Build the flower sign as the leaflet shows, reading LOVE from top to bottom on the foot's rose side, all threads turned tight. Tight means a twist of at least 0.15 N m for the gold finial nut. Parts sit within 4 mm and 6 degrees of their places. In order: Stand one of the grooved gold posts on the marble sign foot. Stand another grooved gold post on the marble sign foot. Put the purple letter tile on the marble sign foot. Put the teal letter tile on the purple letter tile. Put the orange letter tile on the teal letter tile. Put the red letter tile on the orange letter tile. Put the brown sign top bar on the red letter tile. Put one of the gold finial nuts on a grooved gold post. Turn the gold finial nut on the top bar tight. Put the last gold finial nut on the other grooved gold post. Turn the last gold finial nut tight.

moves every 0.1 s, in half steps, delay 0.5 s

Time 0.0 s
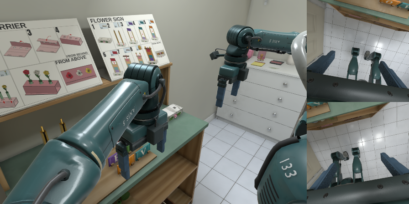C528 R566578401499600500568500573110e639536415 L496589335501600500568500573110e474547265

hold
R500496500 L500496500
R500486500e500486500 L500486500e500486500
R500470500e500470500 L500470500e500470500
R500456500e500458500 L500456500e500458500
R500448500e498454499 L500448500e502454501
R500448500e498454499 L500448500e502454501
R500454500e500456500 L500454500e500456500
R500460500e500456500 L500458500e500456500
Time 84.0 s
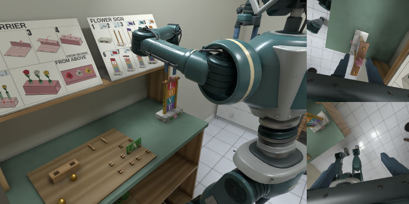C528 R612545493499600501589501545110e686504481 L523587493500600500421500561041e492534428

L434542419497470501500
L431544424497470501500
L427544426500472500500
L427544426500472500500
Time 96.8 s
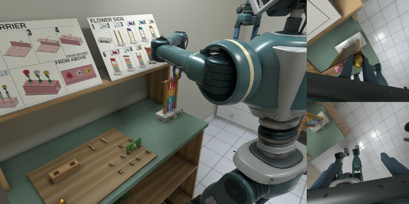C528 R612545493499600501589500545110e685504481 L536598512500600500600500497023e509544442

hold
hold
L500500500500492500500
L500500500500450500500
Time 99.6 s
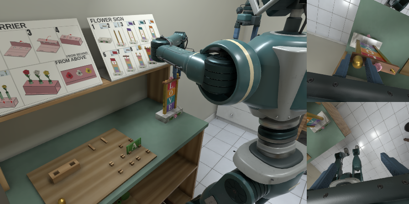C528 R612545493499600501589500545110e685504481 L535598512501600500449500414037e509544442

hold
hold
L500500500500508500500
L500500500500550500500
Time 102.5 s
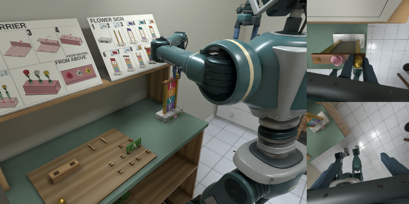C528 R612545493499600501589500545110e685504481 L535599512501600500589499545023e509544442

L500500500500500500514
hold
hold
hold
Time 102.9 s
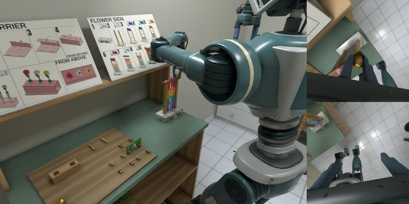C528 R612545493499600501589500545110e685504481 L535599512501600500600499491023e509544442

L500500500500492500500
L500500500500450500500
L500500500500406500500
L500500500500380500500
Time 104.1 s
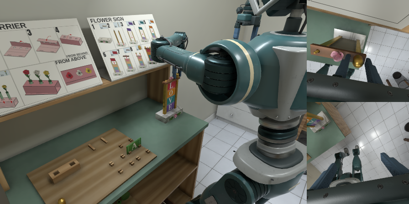C528 R612545493499600501589500545110e685504481 L535599512500600500561500579037e509544442

L500500500502376501500
L500500500500376500500
L500498500500374500500
L500500500500374500500
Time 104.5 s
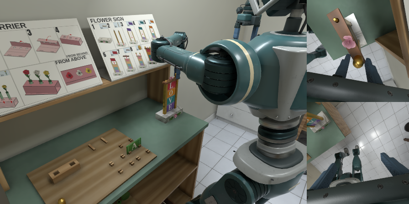C528 R612545493499600501589500545110e685504481 L535599512500600499476501597037e509544442

L500500500500376500500
L500500500500374500500
L500500500500374500500e499492497
L500500500502376501500
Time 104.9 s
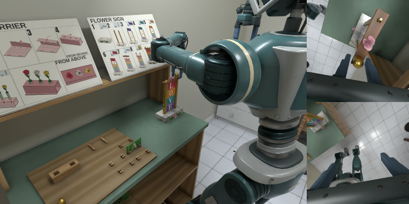C528 R612545493499600501589500545110e685504481 L535598512500600500409501542037e509544442

L500498500500376500500
L500498500500376500500
L500500500500382500463
L500500500500424500500
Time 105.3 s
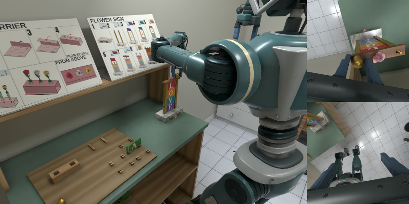C528 R612545493499600501589500545110e685504481 L535598512501600499411500454037e509544442

hold
hold
hold
hold
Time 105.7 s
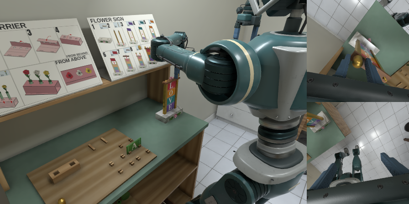C528 R612545493499600501589500545110e685504481 L535598512501600500469500405037e509543442

L500500500500508500500
L500500500500550500500
L500500500500596500500
L500500500500620500500
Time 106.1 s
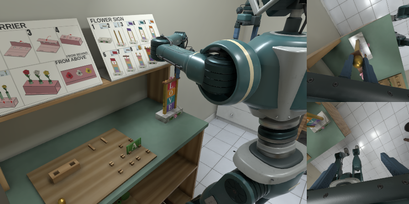C528 R612545493499600501589500545110e685504481 L535598512501600500514500401023e509543442

L500500500500624500500
L500500500500626500500
L500500500500624500500
L500500500500626500500
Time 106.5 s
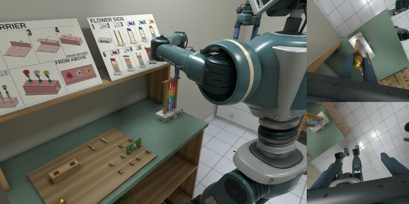C528 R612545493499600501589500545110e685504481 L535598512501600500490500400023e509543442

L500500500500626500500
L500500500500626500500
L500500500500624500500
L501500498500624500500
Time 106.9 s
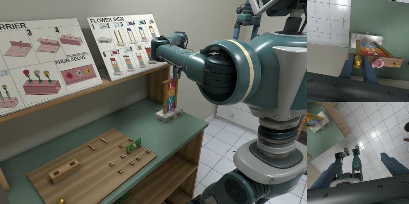C528 R612545493499600501589500545110e685504481 L535598512501600500417500445023e509543442

L501500498500624500500
L500500500498626499500
L500500500498626499500
L500500500498626499500
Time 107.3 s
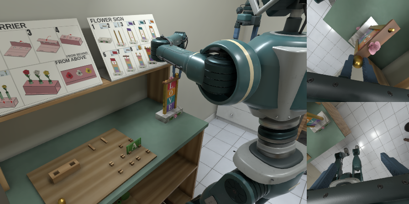C528 R612545493499600501589500545110e685504481 L535598512500600500405500531023e509544442

L501500498500626500500
L501500498500624500500
L500500500498624499500
L500500500497626501500
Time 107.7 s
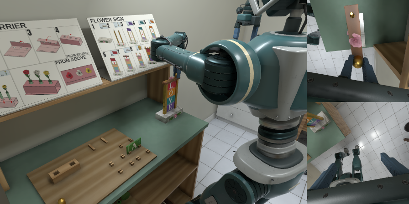C528 R612545493499600501589500545110e685504481 L535598512500600500465500594023e509544442

L501500498499624502500
L501500498500626500500
L498500499498616499500
L500500500498576499500
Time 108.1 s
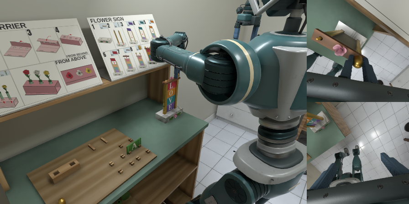C528 R612545493499600501589500545110e685504481 L535598512500600500551500586023e509544442

L500500500499530502500
hold
L500500500500500500500
hold
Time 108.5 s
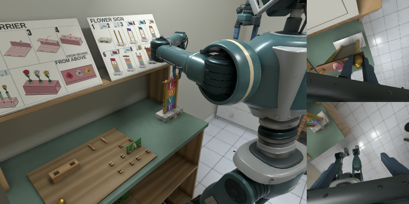C528 R612545493499600501589500545110e685504481 L535599512501600500599499514023e509544442

L500500500500500500514
hold
hold
hold
L500500500500492500500
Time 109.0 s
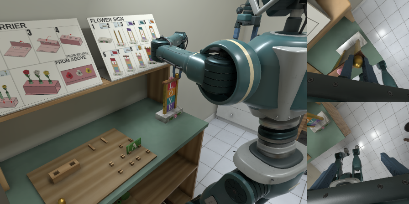C528 R612545493499600501589500545110e685504481 L535599512500600500600500491023e509544442

L500500500500450500500
L500500500500404500500
L500500500500380500500
L500500500500376500500
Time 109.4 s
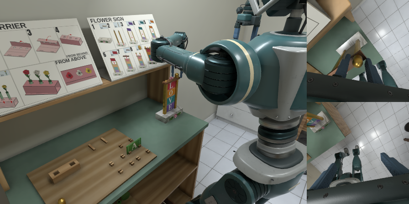C528 R612545493499600501589500545110e685504481 L535599512501600500600499491037e509544442

L500500500500374500500
L500500500500376500500
L500500500500376500500
L500500500500376500500
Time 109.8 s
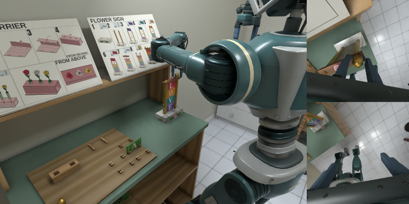C528 R612545493499600501589500545110e685504481 L535599512500600500597500525037e509544442

L500500500500374500500
L500500500502376501500
L500500500502376501500
L500498500500376500500
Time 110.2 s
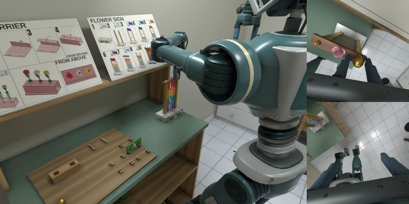C528 R612545493499600501589500545110e685504481 L535599512500600499541500591037e509544442

L500498500500374500500
L500500500500376500500
L500500500500374500500
L500500500500374500500
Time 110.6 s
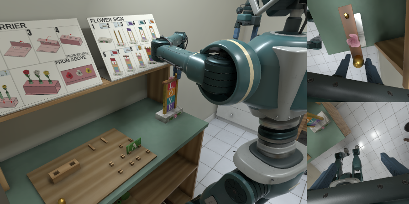C528 R612545493499600501589500545110e685504481 L535599512501600499465501594037e509544442

L500500500500374500500
L500500500502376501500
L500500500500376500500
L500500500500376500500
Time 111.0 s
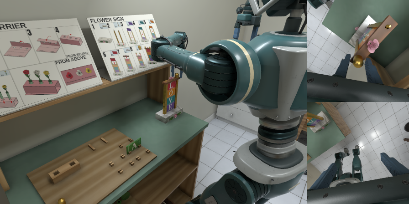C528 R612545493499600501589500545110e685504481 L535598512500600499402500520037e509544442

L500500500500374500500
L500500500500384500463
L498500499500424500500
hold
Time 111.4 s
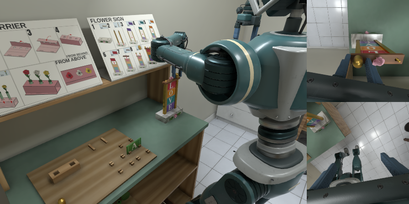C528 R612545493499600501589500545110e685504481 L535598512501600500424500436037e509544442

L500500500
L500500500500508500500
L500500500500550500500
L500500500500596500500
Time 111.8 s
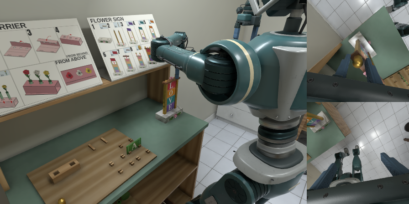C528 R612545493499600501589500545110e685504481 L535598512501600500500500400033e509544442

L500500500500620500500
L500500500500624500500
L500500500500624500500
L500500500500624500500
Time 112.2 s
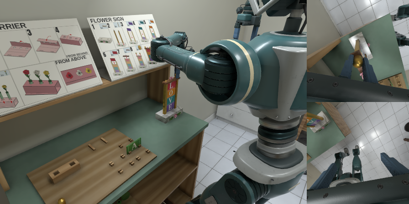C528 R612545493499600501589500545110e685504481 L535598512501600500512500401023e509544442

L500500500500626500500
L500500500500624500500
L500500500500624500500
L500500500500626500500
